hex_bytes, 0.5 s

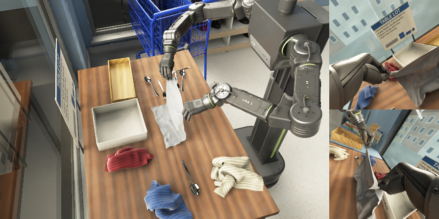R -2 871 1010, 6 94 -35, -37 -30 -88, 0, tips 9 35 104, 18 38 104, 4 43 108, -11 38 102, -24 40 92. L 62 871 767, -33 93 13, 93 30 22, 0, tips 12 -38 104, 18 -42 106, 4 -36 105, -10 -38 103, -23 -39 92. Base. Camera 1906, -2 74 68, 100 3 0

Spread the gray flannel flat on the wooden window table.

9DF57EAB48F57C8753FE48008008008008008008008008008008008008008008007A2BC09ED73377B787FFF800800800800800800800800800800800800800800800800800800
